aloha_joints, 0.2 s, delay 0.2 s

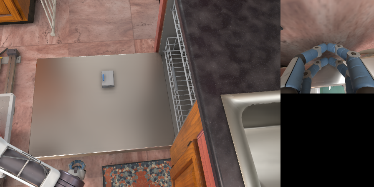R joints 31 106 88 -107 -37 -101, 601 -1 110, -2 69 -73, -99 8 11, 0, tips 18 -7 146, 18 6 146, -18 9 146, -18 -4 146. Torso joints 145. Base. Camera 873 -333 1640, 8 44 -89, 99 -10 4
[0.537, 1.857, 1.539, -1.864, -0.649, -1.770, 0.00, 0.018, -0.007, 0.146, 0.018, 0.006, 0.146, -0.018, 0.009, 0.146, -0.018, -0.004, 0.146, 0.145, 0.000, 0.000, 0.000]

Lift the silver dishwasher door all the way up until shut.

[0.423, 1.982, 1.420, -1.712, -0.699, -1.898, 0.00, 0.018, -0.004, 0.145, 0.018, 0.003, 0.145, -0.018, 0.005, 0.145, -0.018, -0.002, 0.144, 0.145, 0.000, 0.000, 0.000]
